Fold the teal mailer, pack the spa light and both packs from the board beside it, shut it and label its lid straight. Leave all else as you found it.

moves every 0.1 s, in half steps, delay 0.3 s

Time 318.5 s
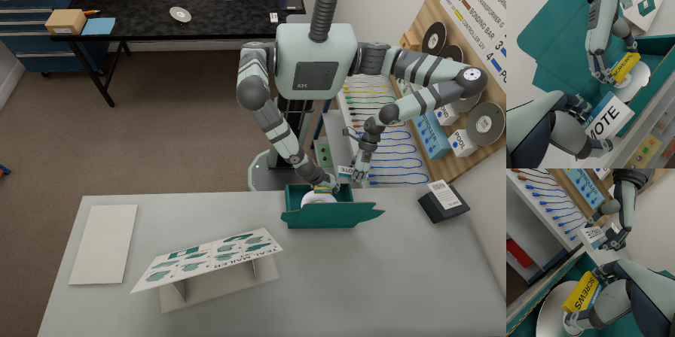C560 R572726358500600500600500501065t513503605i517581606m503581605r489581603e504627382 L600722373489599501513500599042t512490604i517435605m504434605r490434602e666636403

R499544502498500501500
R499530502
R499520504
R499512502
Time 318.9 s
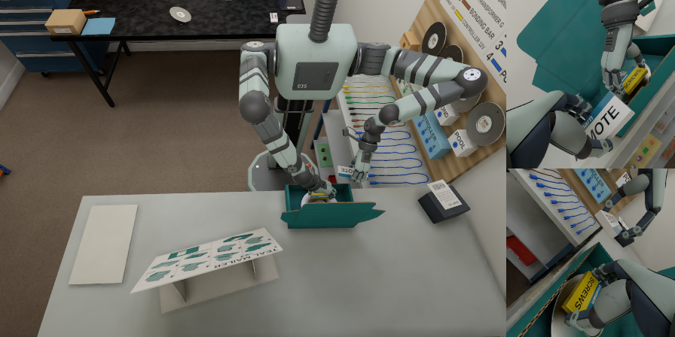C560 R571739358500600500600500501065t513503605i517581606m503581605r489581603e506637379 L600722372489599501513500599042t512490604i517435605m504434605r490434602e666636403

hold
hold
hold
Rt500512500i500494501m500499500r500498500
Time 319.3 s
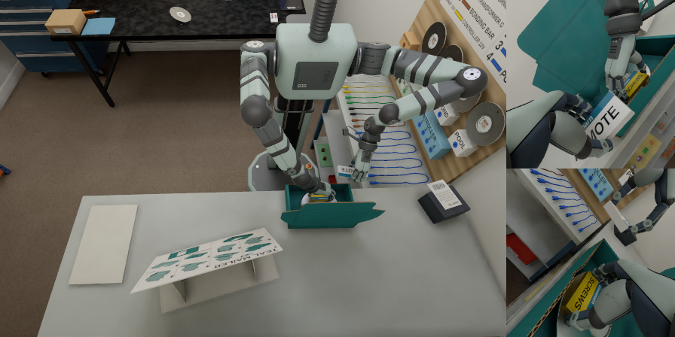C560 R572742358501600499600499501065t513503605i517580606m503581605r489580603e507641378 L600722373490599501513500599042t512490604i517435605m504434605r490434602e666636403

Rt499500500i500500501m500500501r500501500
Rt500499500i500501500m500501500
Rm500501500r500501500
Rt501500500i500501500m500502500r500501500
Rt500499500m500503500r500502500
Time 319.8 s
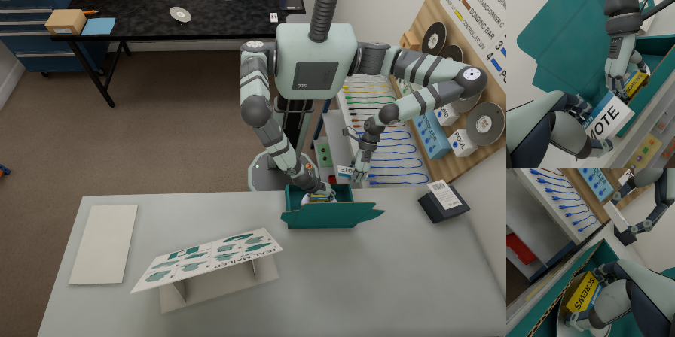C560 R572742358501600499600499501066t513502604i517581606m503581605r489581603e507641378 L600722373489599501513500599042t512490604i517435605m504434605r490434602e666636403

Rt500496500i500504499m500507500r500505500 Lt502477495i499513498r501503500
Rt500490499i500505498m500509500r500506500
Rt500490499i500506498m500509501r500505500
Rt500491498i500507498m500508501
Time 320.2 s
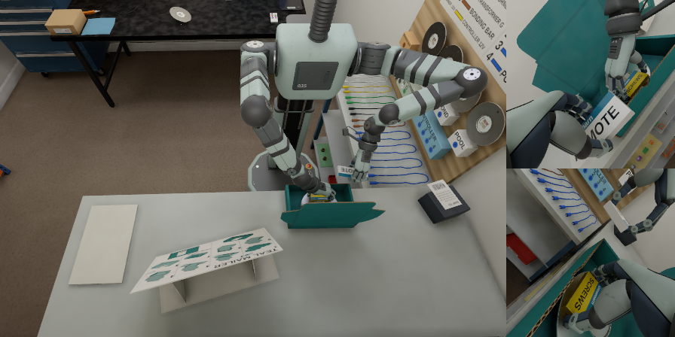C560 R572742358501600499600499501069t513500604i517583606m504581604r489582603e507641378 L600722373489599501513500599042t512490604i517435605m504434605r490434602e666636403

Ri501507498m500506501r501500499
Ri500502499
R497490503t500500499i500499500
R497464503t500502500
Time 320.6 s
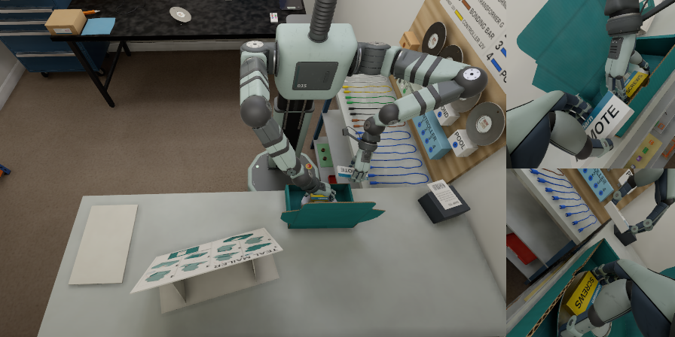C560 R572742358501600499600499501081t513489603i517589604m504590605r489588603e507641378 L600722373490599501513500599042t514489604i517434605m504434605r490434602e666636403

R499434502t500503501m500498500
R497416503500502500500t501503502i500499501m500495500
R482418503504510499500t500502502i500498501m500494500 L495498504t499477495i500513498
R458436500509522495500 L494498500
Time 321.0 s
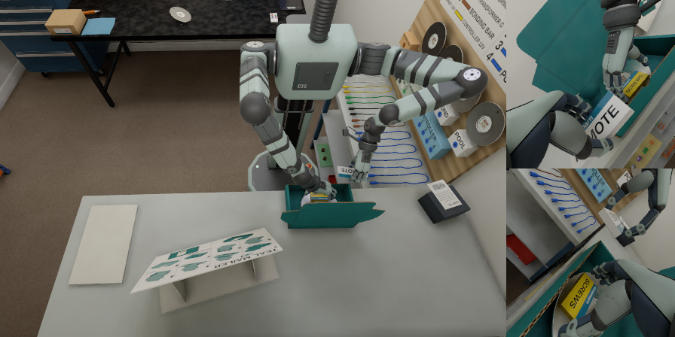C560 R571737358500600500600500501081t513489602i517589604m503593605r490587602e506638379 L600722372489599501513500599042t514489604i517434605m504434605r490434602e666636403

R433452493514538491500i500498501 L490500495
R409460490517556488500 L484500490499498498500
R390464490521568485500e379490541 L480500489
R380466491524574482500e372498554 L479500487499498498500
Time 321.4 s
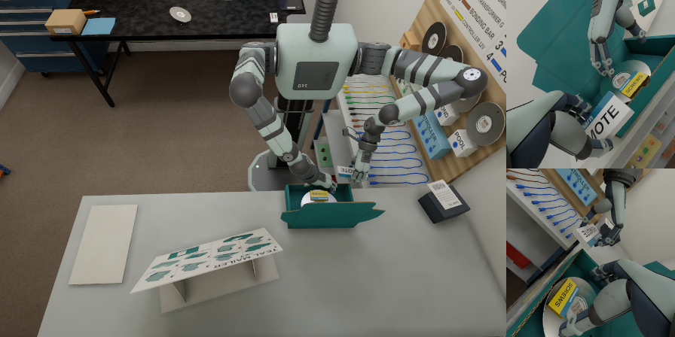C560 R566722358503600504599498489081t513492604i517587605m504587605r490587602e499625383 L600722372489599501513500599042t513490604i517434605m504434605r490434602e665636403

R376472492524578484500e381502564 L479500486499496498500
R383476492524576484500 L476502484499496498500
R395482492521568485500 L475504480499496498500
R410486492517556488500 L472504477499496498500
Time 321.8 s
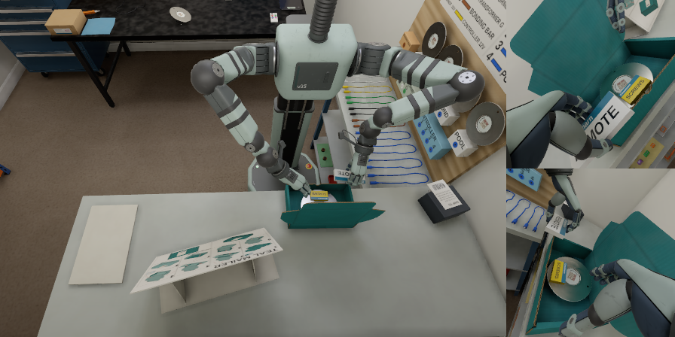C560 R545715356517598514584493446081t513492604i517587605m503587605r490587602e474622392 L597723369490600501512500599042t513490604i517434605m504434605r490434602e660634398

R436490495512540492500 L470504476501496496500
R464494499507522496500 L466504471501496496500
R484498501504510499500 L454506458499494496500
L434510443498490494500
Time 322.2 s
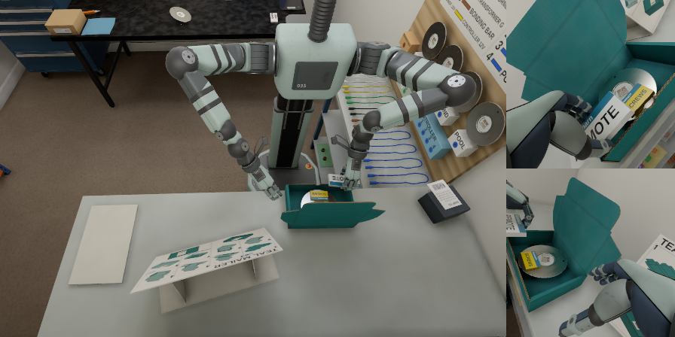C560 R521710353537592515542498409081t513492604i517587605m503587605r490587602e454623407 L590724364493600501509500600042t513490604i517434605m504434605r490434602e650633391

L424512436500490492500e391518464
L424510437500490492500e404524475
L445506456499492496500
L478500484
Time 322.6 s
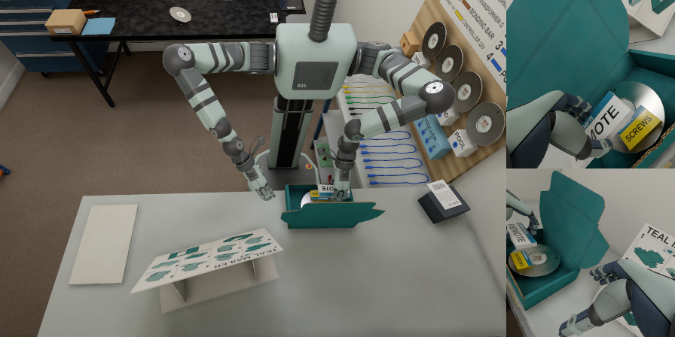C560 R517710353540591514535500406081t513492604i517587605m503587605r490587602e451624411 L578726353497600500503500600042t513490604i517434605m504434605r490434602e633633384

L500498500
hold
hold
hold
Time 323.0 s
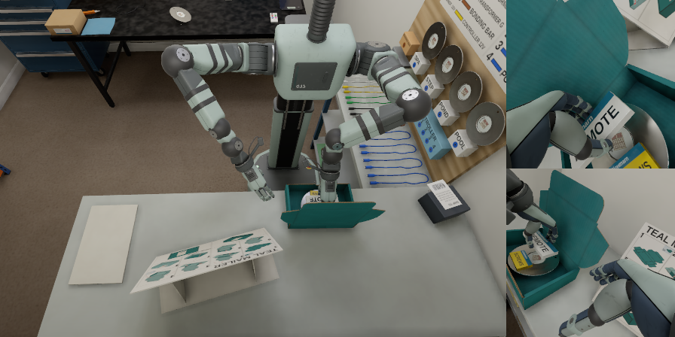C560 R517710353540591515535500406081t513492604i517587605m503587605r490587602e451624411 L568727345500600500498500600042t513490604i517434605m504434605r490434602e618636380

hold
L500498500
L502498499
hold
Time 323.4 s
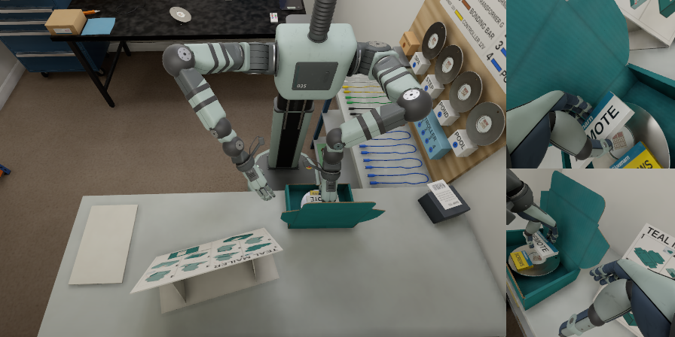C560 R517710353540591515535500406081t513492604i517587605m503587605r490587602e451624411 L568727345499600500499500600042t513490604i517434605m504434605r490434602e618636380

hold
hold
R501498502 L501520496
L501542489499500498500
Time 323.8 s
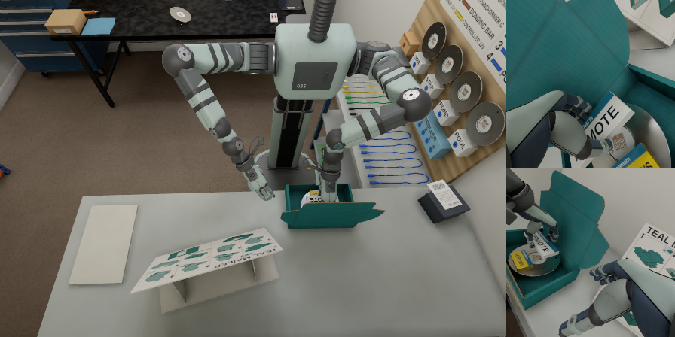C560 R517710353540591515535500406081t513492604i517587605m503587605r490587602e451624411 L568727345499600500499500600042t513490604i517434605m504434605r490434602e618636380

L502548487
L503544491
L503538497
L502528501
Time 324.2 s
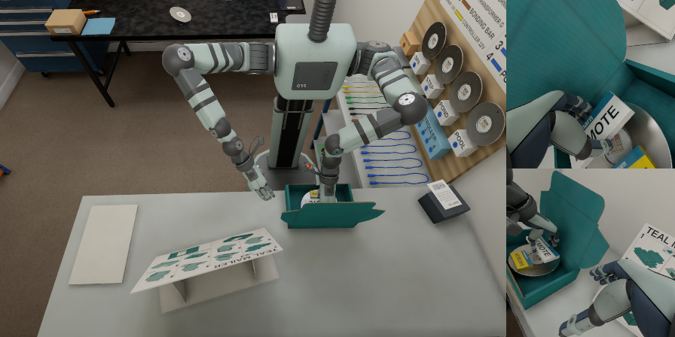C560 R517710353540591515535500406081t513492604i517587605m503587605r490587602e451624411 L568733343500600500499500600042t513490604i517434605m504434605r490434602e617639379

L502520501
L501514504
L502506501
L502502501
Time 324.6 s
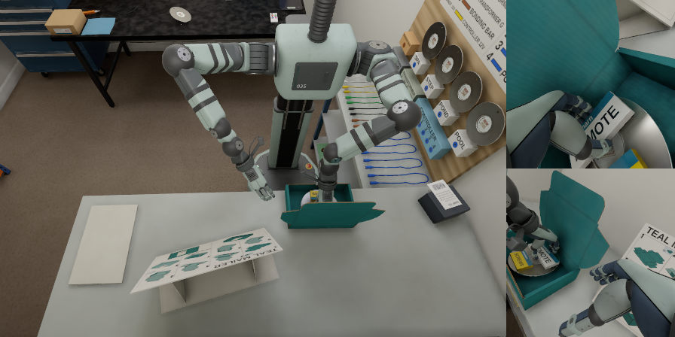C560 R517710353540591515535500406081t513492604i517587605m503587605r490587602e451624411 L568741342500600500499500600042t513490604i517434605m504434605r490434602e615645378

hold
hold
Lt500488499i500506500m500504500r500502500
Lt501500500i500501500m500501500r500501500
Lt500501500i500499500m500499500r500499500
